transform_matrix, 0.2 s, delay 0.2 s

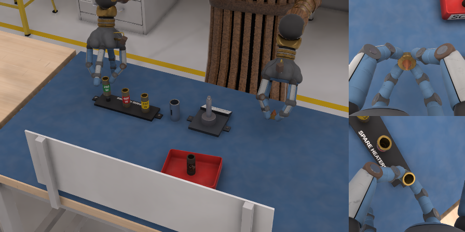R 614 -382 103, 46 8 -88, 17 -98 0, 18, tips 0 -18 178, 132 0 168, 0 19 178, -133 0 168. L 675 212 116, 63 -3 -77, 52 -72 46, 27, tips 0 24 178, 24 1 178, 0 -23 177, -23 0 178. Camera 2093 344 1307, -73 -24 -65, -29 96 -3
right matrix: 0.869 0.174 0.463 0.614 0.155 -0.985 0.080 -0.382 0.470 0.002 -0.883 0.103; gripper: 0.018; thumb: 0.000 -0.018 0.178; index: 0.132 0.000 0.168; middle: 0.000 0.019 0.178; ring: -0.133 0.000 0.168
left matrix: 0.574 0.519 0.633 0.675 0.690 -0.723 -0.033 0.212 0.441 0.455 -0.773 0.116; gripper: 0.027; thumb: 0.000 0.024 0.178; index: 0.024 0.001 0.178; middle: 0.000 -0.023 0.177; ring: -0.023 0.000 0.178

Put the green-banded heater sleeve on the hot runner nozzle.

right matrix: 0.865 0.198 0.461 0.617 0.175 -0.980 0.091 -0.342 0.470 0.002 -0.883 0.162; gripper: 0.003; thumb: 0.000 0.012 0.156; index: 0.119 0.000 0.176; middle: 0.000 -0.021 0.145; ring: -0.120 0.000 0.176
left matrix: 0.575 0.519 0.633 0.675 0.690 -0.723 -0.033 0.212 0.441 0.456 -0.773 0.116; gripper: 0.013; thumb: 0.000 -0.008 0.157; index: -0.019 0.002 0.146; middle: 0.000 0.017 0.148; ring: 0.021 0.002 0.145
